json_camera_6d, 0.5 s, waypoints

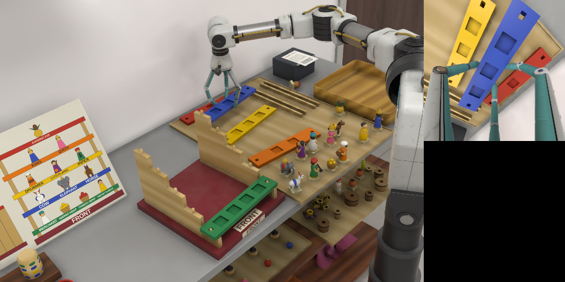R 49 -149 1845, 9 81 58, -76 -32 57, 65, tips 0 -46 200, 30 18 198, -30 18 199. Base. Camera 1028, -9 -81 -57
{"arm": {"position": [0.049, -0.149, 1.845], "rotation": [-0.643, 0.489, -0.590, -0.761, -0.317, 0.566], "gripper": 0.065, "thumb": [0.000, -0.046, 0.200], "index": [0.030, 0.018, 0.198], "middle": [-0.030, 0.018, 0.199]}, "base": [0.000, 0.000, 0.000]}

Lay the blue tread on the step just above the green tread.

{"arm": {"position": [0.031, -0.244, 1.691], "rotation": [-0.651, 0.488, -0.582, -0.753, -0.317, 0.577], "gripper": 0.050, "thumb": [0.000, -0.029, 0.197], "index": [0.029, 0.006, 0.196], "middle": [-0.029, 0.006, 0.197]}, "base": [0.000, 0.000, 0.000]}
